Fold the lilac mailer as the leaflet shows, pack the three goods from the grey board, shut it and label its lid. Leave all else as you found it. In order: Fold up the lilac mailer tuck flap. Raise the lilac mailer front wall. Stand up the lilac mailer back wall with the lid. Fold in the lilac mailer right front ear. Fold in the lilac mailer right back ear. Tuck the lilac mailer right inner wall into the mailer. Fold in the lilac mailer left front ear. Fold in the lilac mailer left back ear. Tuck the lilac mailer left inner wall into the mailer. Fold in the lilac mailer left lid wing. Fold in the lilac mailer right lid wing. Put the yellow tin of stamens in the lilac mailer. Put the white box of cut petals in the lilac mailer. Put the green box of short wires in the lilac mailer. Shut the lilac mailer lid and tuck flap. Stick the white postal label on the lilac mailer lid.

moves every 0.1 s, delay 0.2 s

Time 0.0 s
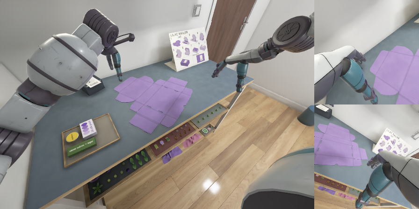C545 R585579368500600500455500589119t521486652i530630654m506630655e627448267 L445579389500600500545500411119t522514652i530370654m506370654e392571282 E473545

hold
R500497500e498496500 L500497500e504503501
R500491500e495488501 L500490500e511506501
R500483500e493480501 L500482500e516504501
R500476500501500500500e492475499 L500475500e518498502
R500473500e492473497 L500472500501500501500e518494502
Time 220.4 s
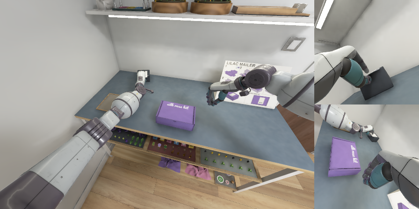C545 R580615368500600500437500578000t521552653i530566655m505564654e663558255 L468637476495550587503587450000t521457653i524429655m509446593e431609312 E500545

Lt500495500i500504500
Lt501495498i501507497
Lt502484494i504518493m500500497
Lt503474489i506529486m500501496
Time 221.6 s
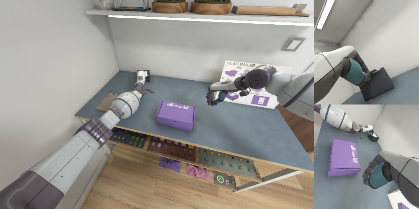C545 R580616368500600500437500578000t521552653i530566654m505564654e662558255 L468637477495549587503587451000t522450652i525434655m509446584e431609313 E500545

L500491498
L500482496m500499498
L500473495
L500462497t504477490m500498498e485499497
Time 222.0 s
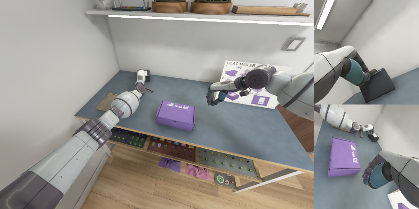C545 R580616368500600500437500578000t521552653i530566654m505564654e662558255 L468634476495550587503587450000t521448651i525435655m509446580e429610311 E500545

L501456497e484496499
L505456491500501499500e483499497
L511463481e482504492
L518478469500502498500e482512486
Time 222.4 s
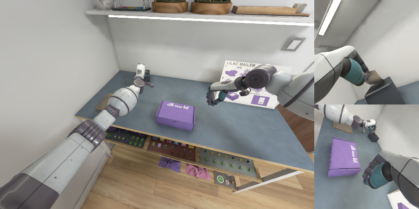C545 R580615368500600500437500578000t521552653i530566654m505564654e663558255 L469617474495550587503587450000t521448651i525435655m509444578e422610310 E500545

L523491460500502497500e485518481
L526501457500502497500e488521479
L527501457500502497500e491520479
L526502457500502497500e493519479
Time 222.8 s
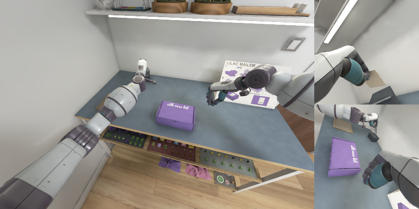C545 R580616368500600500437500578000t521552653i530566654m505564654e663558255 L477609460499551586505586450000t521448651i525435655m509444578e415616303 E500545

R499500501 L526501457500502497500e495518480
R494502503500497500500 L526501456500502497500e497518481
R488504506499493500500 L526502456500502497500e499518481
R482506511499488500500 L526501457499502497500e500517482
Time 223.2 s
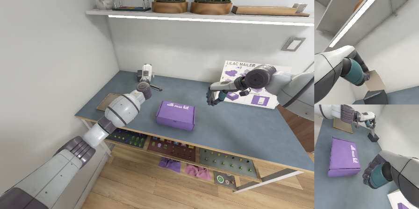C545 R580616368500600500437500578000t521552653i530566654m505564654e662558256 L487609443504551586506586449000t521448651i525435655m509444578e413622296 E500545

R476507514499485501500 L526501457499502497500e502516482
R474509515499484501500 L527502457500502497500e504516482
R474508515499484500500 L527501457500502496500e506516482
R474508515499484500500 L526501457500501496500e507516482
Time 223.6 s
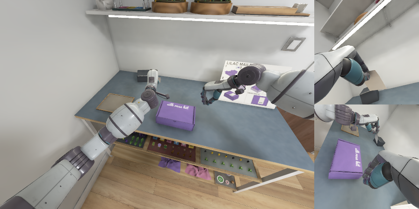C545 R573618372499600498426500567000t521552653i530566654m505564654e658561264 L498609423509551585509585448000t521448651i525435655m509444578e412630288 E500545

R474507515499484501500 L526501457500501497500e508515482
R474507515499484501500 L527502456500502497500e509515481
R475508515499485501500 L527501456500502497500e511515481
R479507512499488500500 L527501457500502497500e512515481
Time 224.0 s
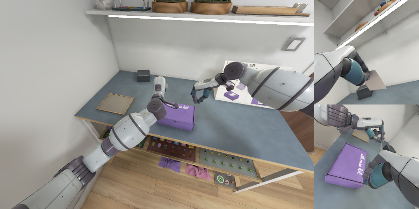C545 R561621378498600497412500547000t521552653i530566654m505564654e649567278 L510609404514551585512584448000t521448651i525435655m509444578e415636280 E500545

R485504508499491500500 L526501457500502497500t505478490i506531484e513514481
R493502504500495500500 L526501456500502496500e514514480
L527500456500502496500e516514481
L528502458500502497500e517513481
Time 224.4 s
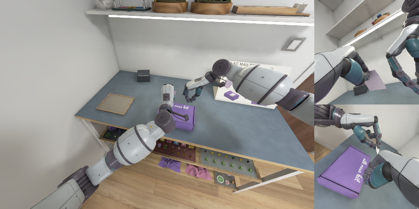C545 R552624384498600495404500529000t521552653i530566654m505564654e640571288 L521609385518551584514584447000t521448651i525435655m509444578e419643271 E500545

L527507464499502498500e517512482
L518512485e512507490
L509516505500500499500e506502498
R499500501 L504512510
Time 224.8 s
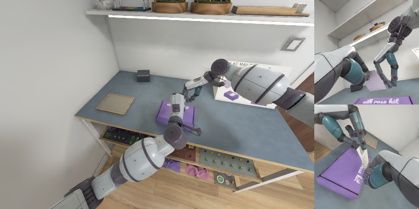C545 R552624384498600495404500528000t521552653i530566654m505564654e640571289 L534611366524550583516582446000t521449651i525436655m509444578e427649262 E500545

hold
hold
hold
hold
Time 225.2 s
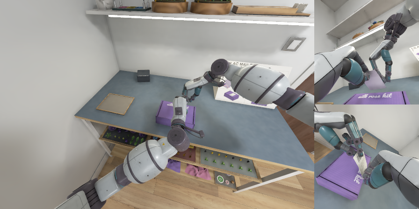C545 R552624384498600495404500528000t521552653i530566654m505564654e640571289 L536615369524550583517582446000t521449651i525436655m509444578e428649262 E500545

hold
L498505500500502502500
L497511498501502503500
L497517494501502503500
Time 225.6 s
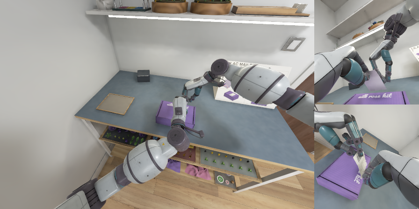C545 R552624384498600495404500528000t521552653i530566654m505564654e640571289 L536615369524550583516582446000t521449651i525436655m509444578e427649262 E500545

R498500499 L497521490
R491503497 L496522487e490503486
R481508495 L496521487e491503487
R473513493 L497518490e494503489
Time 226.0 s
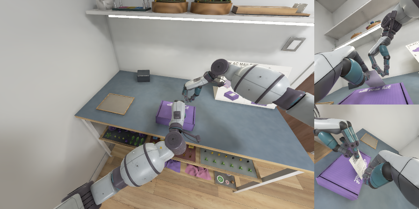C545 R551624384498600495404500528000t521552653i530566654m505564654e639571289 L534623365524550583512583446000t521449651i525436655m509444578e422650258 E500545

R471517491 L498514494
R480518492 L499507497t506478491
R492519495 L500503499
R498516496
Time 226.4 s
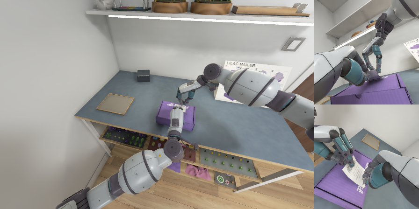C545 R540630380499600495404500528000t521552653i530566654m505565654e636575291 L533629361524550583512583446000t521449651i525436655m509444578e421651254 E500545

R499513497i500498500
Rt502512496i500491497m501496499
Rt504523490i499484493m501493497
R500513498t505530487i499480491m501491496
